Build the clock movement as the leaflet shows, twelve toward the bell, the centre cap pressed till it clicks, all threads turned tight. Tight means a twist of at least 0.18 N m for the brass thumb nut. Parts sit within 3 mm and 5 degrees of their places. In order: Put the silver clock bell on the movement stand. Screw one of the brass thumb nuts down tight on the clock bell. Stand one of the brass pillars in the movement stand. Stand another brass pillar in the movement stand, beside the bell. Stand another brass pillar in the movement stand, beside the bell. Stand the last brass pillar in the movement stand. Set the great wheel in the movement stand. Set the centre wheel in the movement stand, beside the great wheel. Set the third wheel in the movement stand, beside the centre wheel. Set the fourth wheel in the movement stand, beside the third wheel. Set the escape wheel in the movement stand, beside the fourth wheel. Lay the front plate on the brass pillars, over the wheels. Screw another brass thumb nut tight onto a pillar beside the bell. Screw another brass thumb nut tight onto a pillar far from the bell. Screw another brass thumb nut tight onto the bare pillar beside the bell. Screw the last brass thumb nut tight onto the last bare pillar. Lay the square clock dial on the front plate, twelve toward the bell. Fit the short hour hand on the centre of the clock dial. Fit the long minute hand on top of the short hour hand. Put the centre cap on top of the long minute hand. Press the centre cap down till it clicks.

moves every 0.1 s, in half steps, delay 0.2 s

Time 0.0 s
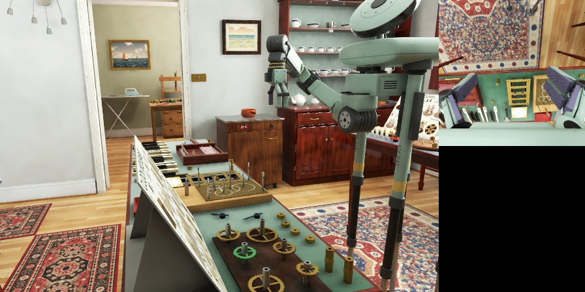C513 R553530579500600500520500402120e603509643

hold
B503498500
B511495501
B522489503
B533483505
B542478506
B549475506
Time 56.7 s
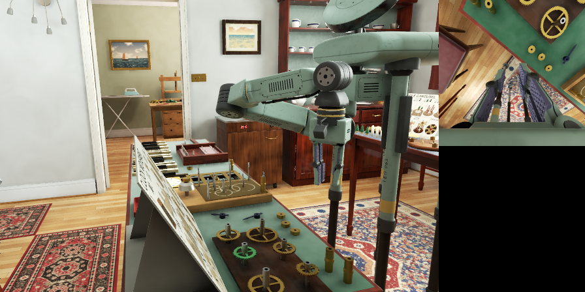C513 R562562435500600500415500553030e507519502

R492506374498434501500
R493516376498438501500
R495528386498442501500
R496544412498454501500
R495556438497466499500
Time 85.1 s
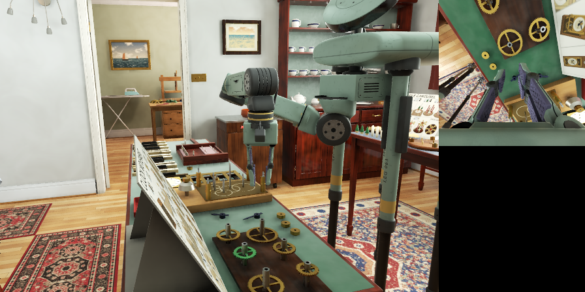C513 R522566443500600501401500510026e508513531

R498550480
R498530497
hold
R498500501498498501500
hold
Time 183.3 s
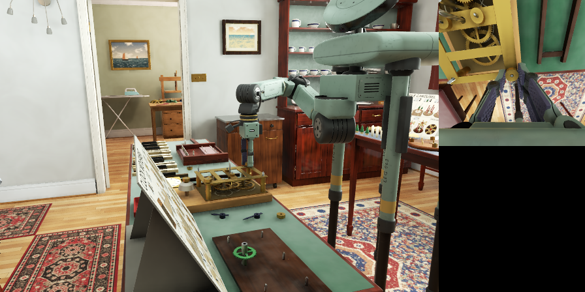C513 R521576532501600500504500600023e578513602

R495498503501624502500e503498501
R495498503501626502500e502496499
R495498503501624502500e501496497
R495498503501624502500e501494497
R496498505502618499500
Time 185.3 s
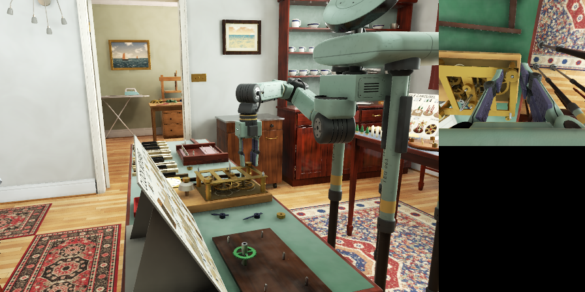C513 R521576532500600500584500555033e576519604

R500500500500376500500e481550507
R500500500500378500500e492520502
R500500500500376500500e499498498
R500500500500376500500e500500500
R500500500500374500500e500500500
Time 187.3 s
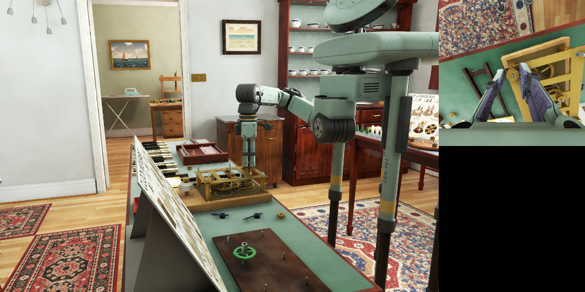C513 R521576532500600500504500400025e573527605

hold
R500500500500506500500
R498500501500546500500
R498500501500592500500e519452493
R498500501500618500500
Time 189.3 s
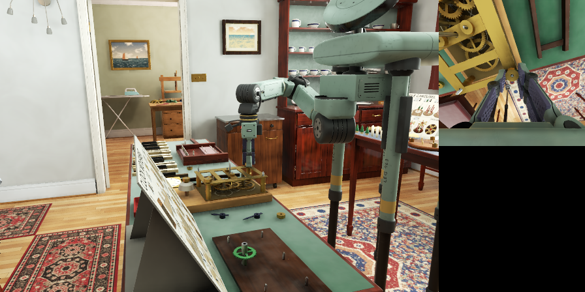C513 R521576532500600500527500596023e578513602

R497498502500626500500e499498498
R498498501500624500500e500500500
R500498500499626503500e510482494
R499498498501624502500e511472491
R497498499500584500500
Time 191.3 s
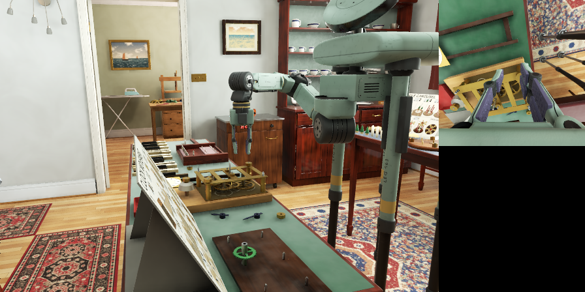C513 R511563543500600500598500519037e578514603

R411500596501396502500
R409502597501396502500
R409504594503396501500
R408504595504394502500
R411504593502398503500
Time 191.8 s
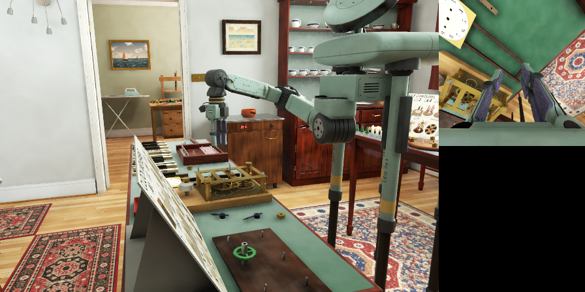C513 R488562567501600499542501591037e566527603

R415512591501400502500e454494481
R415524588501402502500e452490478
R425542580504414502500e459486478
R441562561504432502500e465504484
R457574545502452503500
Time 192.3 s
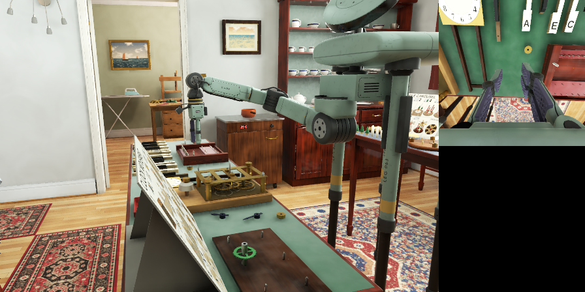C513 R466567590501600499459502591037e553527598

R471584529502468503500
R485578514502484503500
R494560506503494501500
R498534501
hold
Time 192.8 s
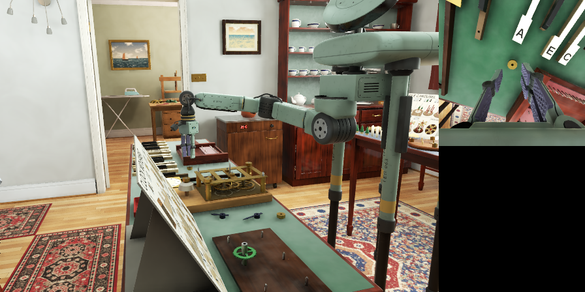C513 R460586597500600500437500577037e549535598

R500504500
hold
hold
R499518498
R499540498
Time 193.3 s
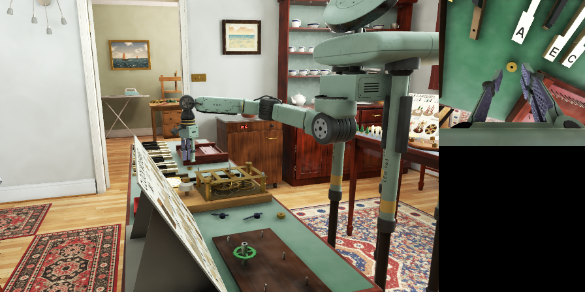C513 R460588597500600500437500577037e549536598

R499550498
R500544500498500501473
R500526500
R500510500
hold
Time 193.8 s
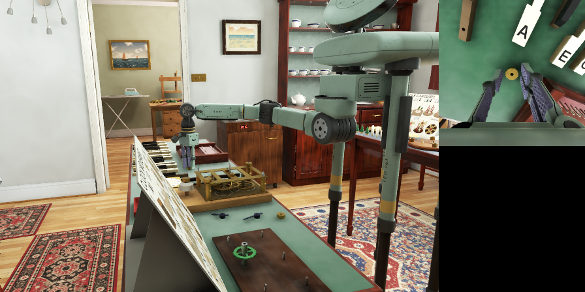C513 R460597597500600500437500578030e550540598

hold
hold
hold
R500482500
R500458500
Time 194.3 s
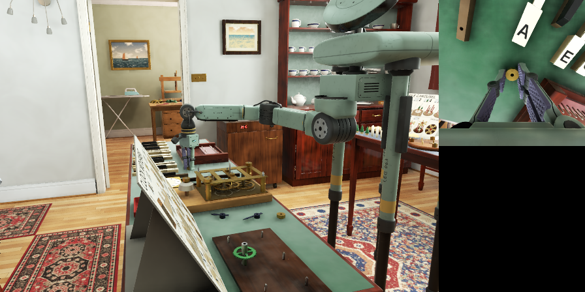C513 R459598597500600500437500577023e550541598

R501420497500496500500
R501392495502492499500
R505380474502472499500
R511388452500448500500
R515410428500422500500e505444490
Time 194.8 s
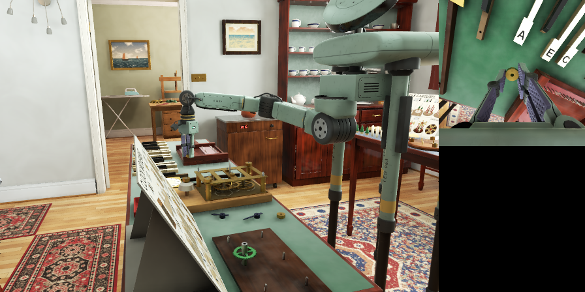C513 R460576595500600500430500572023e549530597

R518442414499406498500e504456491
R520470404499398498500e501478495
R520488404499398498500
R520496404499396498500e495498496
R520500404499396498500e495484491
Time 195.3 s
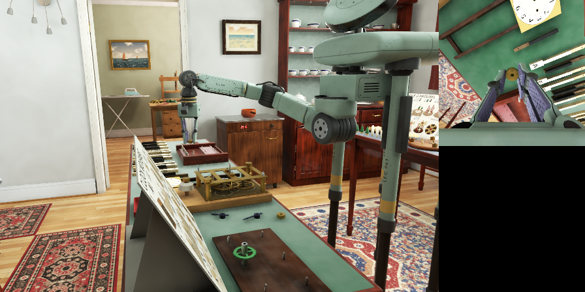C513 R464562573500600500400500498023e550521595

R520500402499394498500e488486488
R520500402499394498500
R520500402497394499500
R520502404498396501500e472504484
R520504404500394500500e472486477
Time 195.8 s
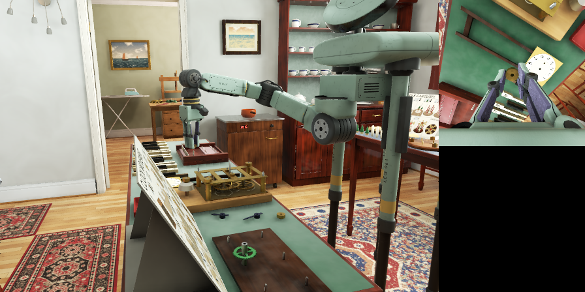C513 R470562548500600500443500418023e546520592

R521504403500394500500e468490475
R521512406499398498500e462512476
R517520408497400499500e457524475
R513530432499424498500e465528481
R507536461500458500500
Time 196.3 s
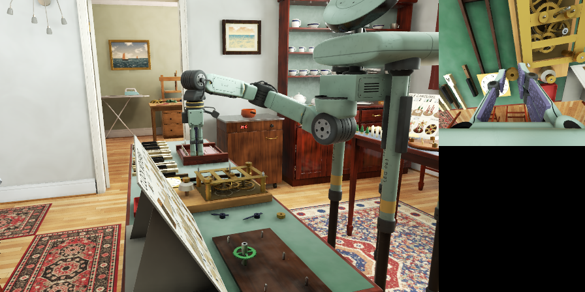C513 R475565523500600500532500405023e537521586

R504528484498482501500
hold
hold
hold
R498506501
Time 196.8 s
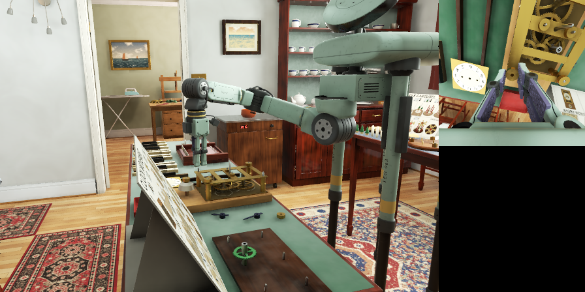C513 R476570517500600500551500414023e534525585

R498512501
R500516500
R500516500
hold
hold
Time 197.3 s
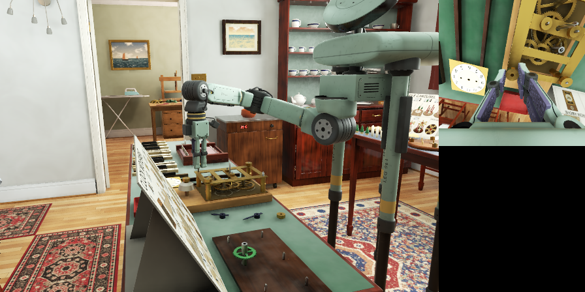C513 R476573518500600500550500414023e534526585

hold
R500510500
R500518500500508500500
R500514500500546500500
R501506502502590499500
R500506500502614499500
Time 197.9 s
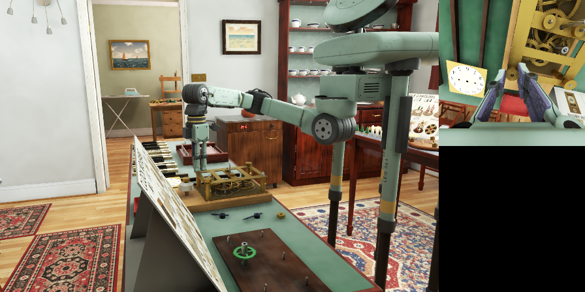C513 R476575517500600500546500411023e534527586

R500506500500620500500
R500506500500620500500
R500506500500618500500
R500506500500618500500
R499506498500618500500
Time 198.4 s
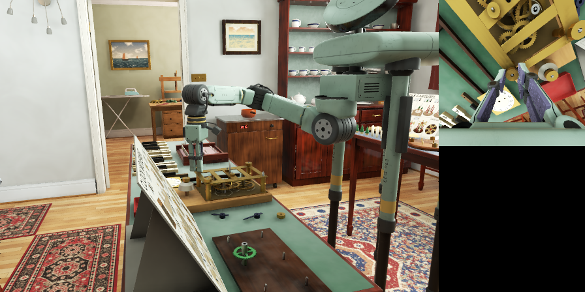C513 R476575518500600500450500414023e536520585

R497506499500618500500
R497506499500618500500e503488498
R497506499500620500500e502494499
R497506499500618500500e502494499
R497506499500618500500e498506501
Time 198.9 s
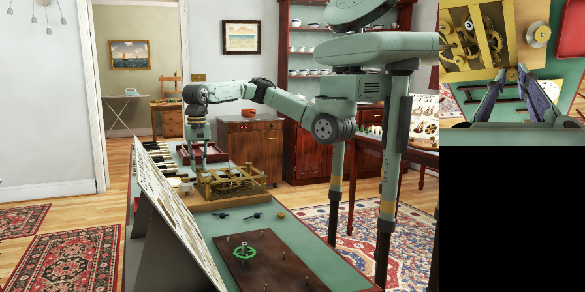C513 R476575518500600500400500502023e537515584

R496506500500620500500
R496506500500618500500e498506501
R496506500501618502500e498504501
R497506502501618502500e499498498
R497506502501620502500e498504501
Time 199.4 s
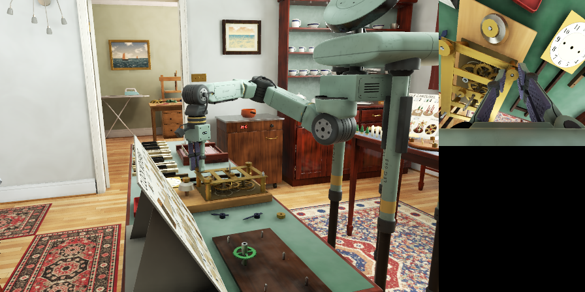C513 R476575517500600500452500588023e537515584

R497506502500618500500
R497506502500620500500e500500500
R498504504502618499500e498506501
R498504504502620499500
R498504504502620499500e498506501
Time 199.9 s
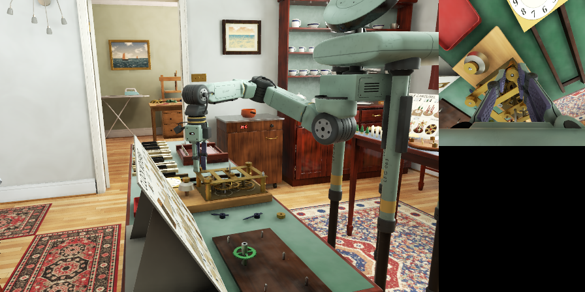C513 R476575517500600500552500585023e537515584

R498504504503618501500
R498504504502622499500e502488496
R499504503502612499500
R499504503500572500500
R499504503500528500500
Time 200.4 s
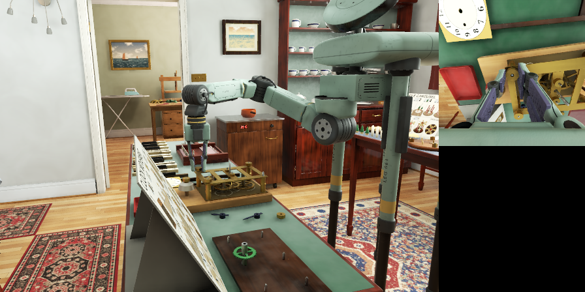C513 R476575517500600500600500496023e538512583

R499504503502506499500
hold
hold
R499504503500500500510
hold
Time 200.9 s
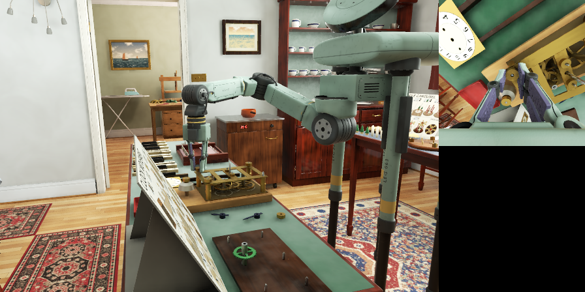C513 R476575517500600500597500475023e538510583

hold
hold
R502500499500492500500
R500500500500450500500
R500500500500406500500
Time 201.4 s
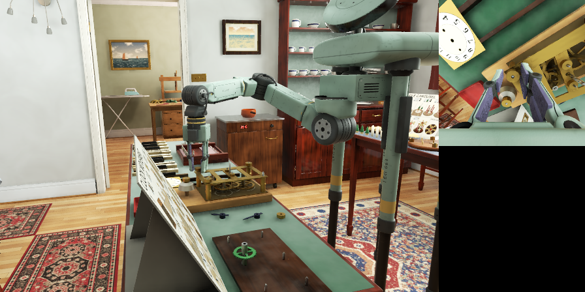C513 R476576518500600500597500475033e538511583

R500500500500382500500
R500500500500376500500
R500500500501374502500
R500502500501376502500e490538506
R500502500500374500500
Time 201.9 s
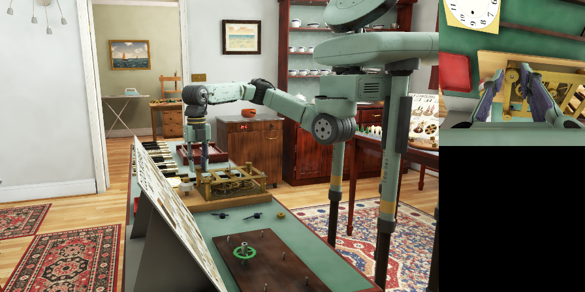C513 R476575518500600500580500559033e536518585

R500500500500376500500
R500500500500374500500
R502500499500376500500
R500500500500374500500
R500500500500374500500
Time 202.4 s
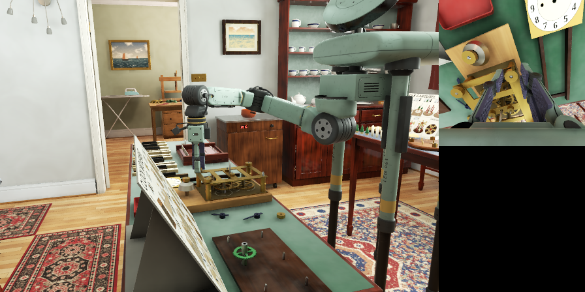C513 R476576518500600500481500598033e534526586

R500500500500376500500e498512501
R500500500501376502500e503494501
R500500500501378502500
R500500500500376500500
R500502500500374500500e499498498
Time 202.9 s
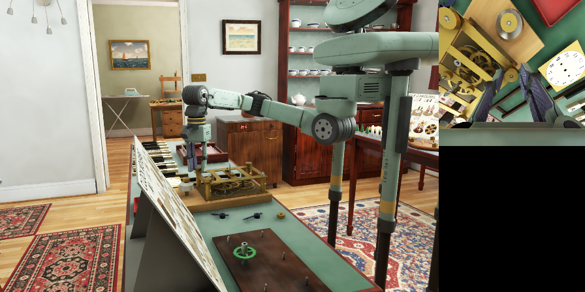C513 R476576518499600500403500526033e534529586

R500500500500376500500e501486497
R500500500500376500500
R500500500500376500500
R500502500500374500500e503492501
R500500500500386500477
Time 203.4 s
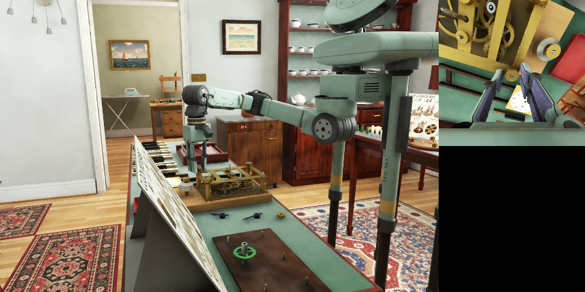C513 R476576518500600499435500424033e533530586

R500498500500424500500
R500500500500472500500
hold
hold
hold
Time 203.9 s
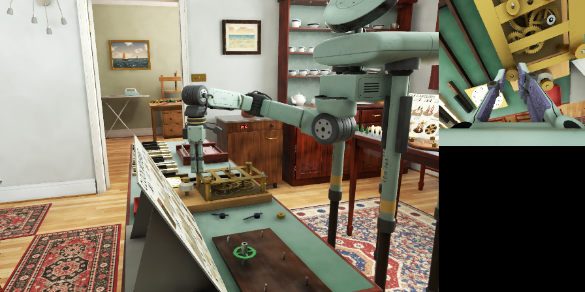C513 R476576517500600500496500400023e533529586

R500500500500508500500
R500500500500550500500
R500500500500594500500
R500500500500620500500
R498500501500624500500
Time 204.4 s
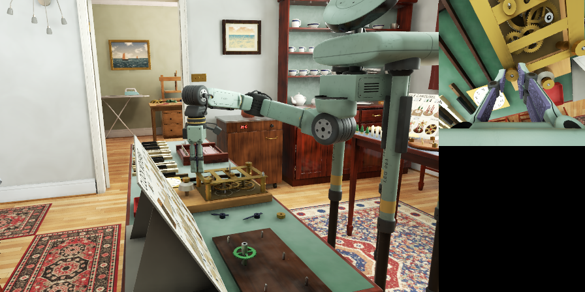C513 R476576518500600500473500404023e534527586

R498500501500624500500
R498500501500626500500e509462495
R498500501500624500500
R498500501500626500500
R497500499500626500500
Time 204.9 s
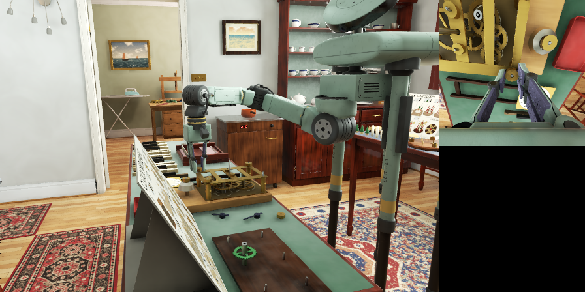C513 R476576518500600499402500481023e536519585

R497500499500628500500e504472491
R497500499500626500500e501492497
R497500502500624500500
R497500502500624500500e496508500
R497500502500624500500
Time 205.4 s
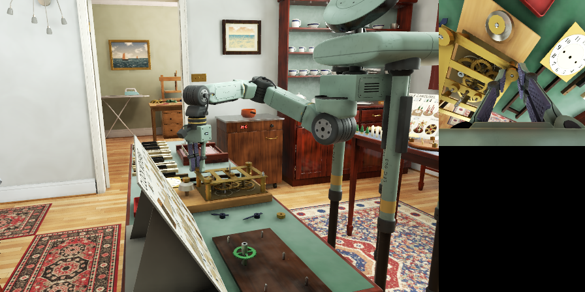C513 R476576517499600500441500581023e538513584

R497500502500626500500e496512500
R497500502500624500500e497506499
R497500502500626500500e502494499
R497500502500626500500e498502501
R497500502500626500500
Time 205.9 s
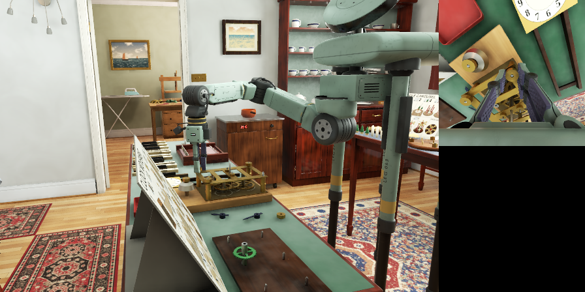C513 R476576517500600500546500589023e537514584

R498500504500626500500e498508501
R498500504500624500500e500504500
R498500504500616500500
R499500503500576500500
hold
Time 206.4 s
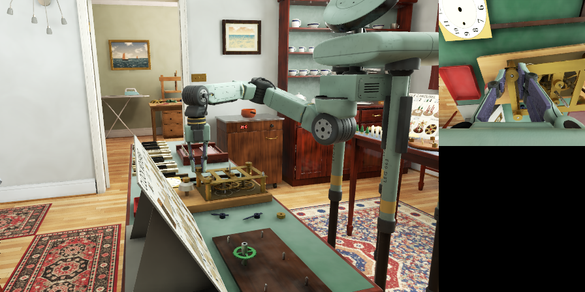C513 R476576517500600500600500498023e537513584

hold
R499498503502500499500
hold
hold
R499498503500498500510
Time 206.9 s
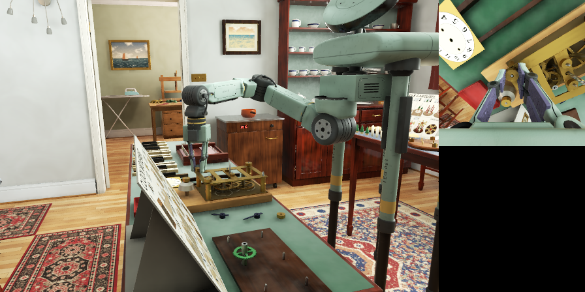C513 R476576517500600500597500474023e538512583

hold
R499500503
hold
R500500500502492499500
R500500500500450500500
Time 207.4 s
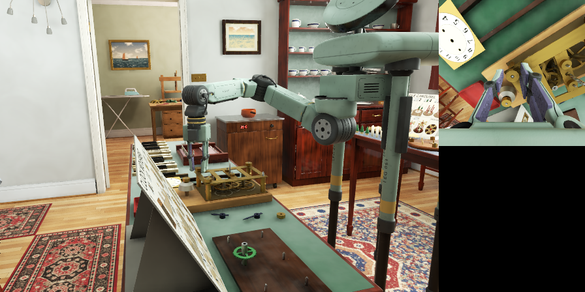C513 R476576518500600500597500475033e538512583

R500500500500404500500e491534508
R500500500500380500500
R499500498500376500500
R499500498500374500500
R500500500500376500500
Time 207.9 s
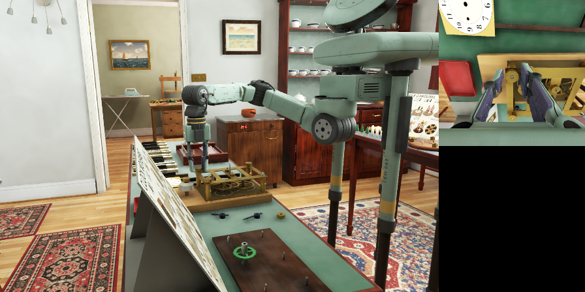C513 R476576518500600500586500551033e536519585

R500500500500376500500
R500500500500376500500
R502502499500374500500
R500500500500374500500
R500500500500374500500e495530503
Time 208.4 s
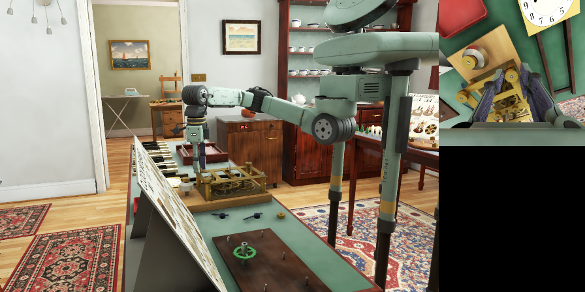C513 R476576518500600500493500600033e534526585

R500500500500376500500e498510501
R500500500500374500500e504494502
R500500500500376500500
R500500500500376500500
R500500500500378500500e504494502
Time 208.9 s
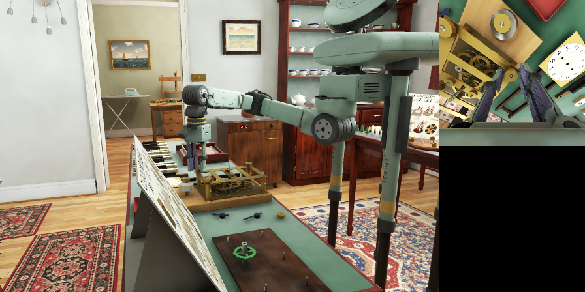C513 R476576518500600500406500535033e533529586

R500500500500374500500
R500500500500374500500
R500502500500376500500e498512501
R500500500500376500500e505484501
R500500500500374500500
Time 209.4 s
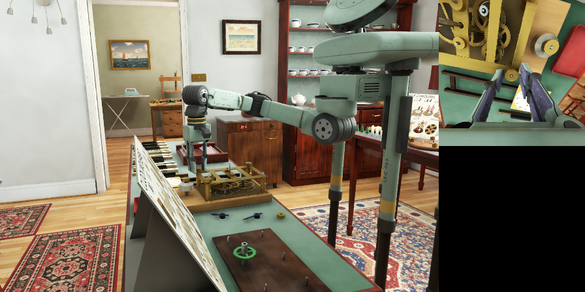C513 R476576518500600500427500432033e533530586

R500498500500384500477
R500500500500422500500
hold
hold
hold
